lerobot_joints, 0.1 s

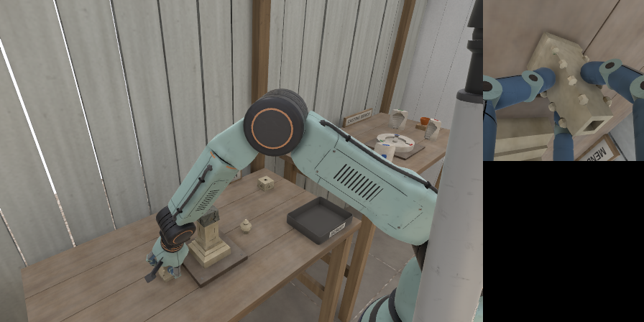R joints -35 47 94 -60 22 89, 530 312 54, 44 -1 -90, 90 -1 44, 28, tips 0 -16 145, 22 13 146, -21 12 146. Torso joints 287. Base. Camera -88 518 720, 70 -55 -46, -62 -79 0
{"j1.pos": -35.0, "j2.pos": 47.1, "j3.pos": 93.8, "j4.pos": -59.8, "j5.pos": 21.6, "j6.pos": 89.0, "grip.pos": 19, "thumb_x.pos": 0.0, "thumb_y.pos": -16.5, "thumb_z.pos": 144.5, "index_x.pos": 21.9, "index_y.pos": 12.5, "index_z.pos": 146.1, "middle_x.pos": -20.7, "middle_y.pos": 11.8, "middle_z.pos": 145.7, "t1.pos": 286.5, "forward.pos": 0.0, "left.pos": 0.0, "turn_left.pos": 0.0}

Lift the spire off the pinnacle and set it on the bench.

{"j1.pos": -35.0, "j2.pos": 47.0, "j3.pos": 93.9, "j4.pos": -59.7, "j5.pos": 21.7, "j6.pos": 89.0, "grip.pos": 9, "thumb_x.pos": 0.0, "thumb_y.pos": -18.0, "thumb_z.pos": 143.0, "index_x.pos": 1.4, "index_y.pos": 8.1, "index_z.pos": 135.6, "middle_x.pos": -1.2, "middle_y.pos": 7.8, "middle_z.pos": 135.2, "t1.pos": 286.6, "forward.pos": -0.1, "left.pos": 0.2, "turn_left.pos": 0.0}
